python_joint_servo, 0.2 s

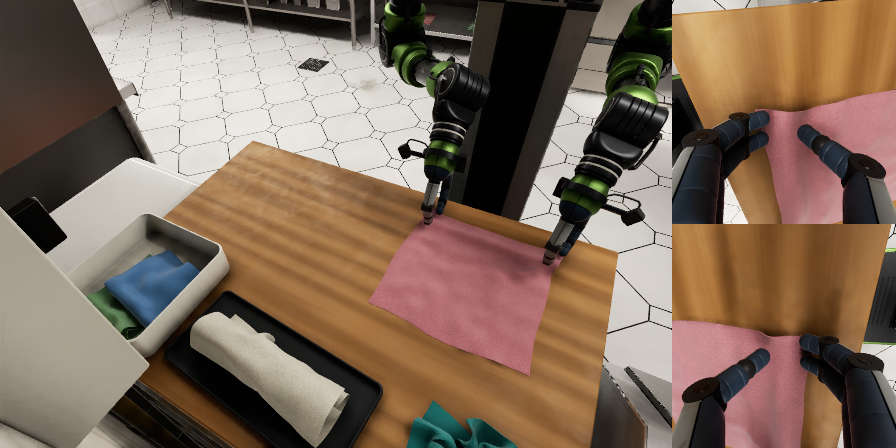R joints -41 -18 123 -32 -63 -138, 392 -41 25, 20 2 -98, -98 -6 -20, 29, tips 0 -23 146, 12 24 148, -12 23 148. L joints -2 -28 129 12 -50 165, 396 187 26, 21 -5 -98, 95 -23 22, 27, tips 0 22 145, 12 -22 146, -12 -22 146. Torso joints 686. Base. Camera 961 110 600, -57 -39 -72, -49 87 -7
right.servo_j([-0.719, -0.313, 2.139, -0.566, -1.107, -2.417])
right.gripper.move(0.029)
right.move_thumb(0.000, -0.023, 0.146)
right.move_index(0.012, 0.024, 0.148)
right.move_middle(-0.012, 0.023, 0.148)
left.servo_j([-0.035, -0.485, 2.256, 0.206, -0.875, 2.880])
left.gripper.move(0.027)
left.move_thumb(0.000, 0.022, 0.145)
left.move_index(0.012, -0.022, 0.146)
left.move_middle(-0.012, -0.022, 0.146)
torso.move(0.686)
base.move(0.000, 0.000, 0.000)

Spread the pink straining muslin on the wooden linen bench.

right.servo_j([-0.711, -0.299, 2.164, -0.543, -1.144, -2.450])
right.gripper.move(0.030)
right.move_thumb(0.000, -0.024, 0.146)
right.move_index(0.012, 0.023, 0.147)
right.move_middle(-0.012, 0.024, 0.147)
left.servo_j([-0.029, -0.465, 2.279, 0.212, -0.937, 2.879])
left.gripper.move(0.029)
left.move_thumb(0.000, 0.024, 0.145)
left.move_index(0.012, -0.024, 0.146)
left.move_middle(-0.012, -0.023, 0.146)
